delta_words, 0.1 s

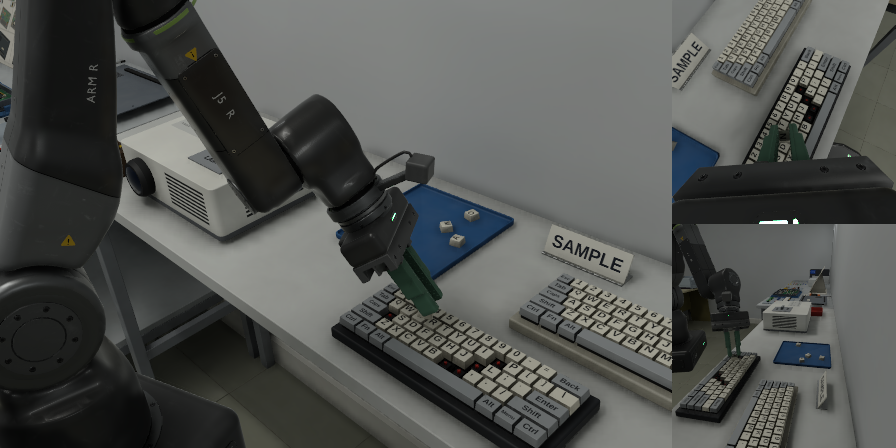R 55 493 632, 49 85 -18, -30 -3 -95, 14. Camera 573, -5 52 85, 99 10 0

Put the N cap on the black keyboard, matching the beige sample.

R right 6 down 4 near 28 tipnear 2 cw 16 tipright 5 close 14
